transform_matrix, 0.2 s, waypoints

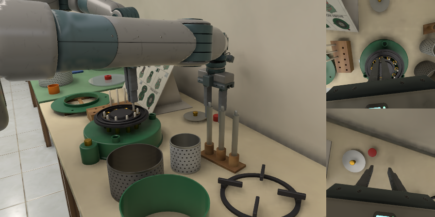R 776 -43 845, 0 0 -100, 0 -100 0, 54. L 530 101 938, 0 0 -100, 0 -100 0, 7. Base. Camera 58 -743 1274, 54 76 -37, 81 -59 -5
right matrix: 1.000 0.000 -0.005 0.776 0.000 -1.000 -0.003 -0.043 -0.005 0.003 -1.000 0.845; gripper: 0.054
left matrix: 1.000 -0.002 0.002 0.530 -0.002 -1.000 0.000 0.101 0.002 0.000 -1.000 0.938; gripper: 0.007
base: 0.000 0.000 0.000

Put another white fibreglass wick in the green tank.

right matrix: 1.000 -0.001 -0.001 0.776 -0.001 -1.000 0.000 -0.043 -0.001 0.000 -1.000 0.846
left matrix: 1.000 -0.008 -0.004 0.529 -0.008 -1.000 0.005 0.102 -0.004 -0.005 -1.000 0.916; gripper: 0.000
base: 0.001 0.000 0.001
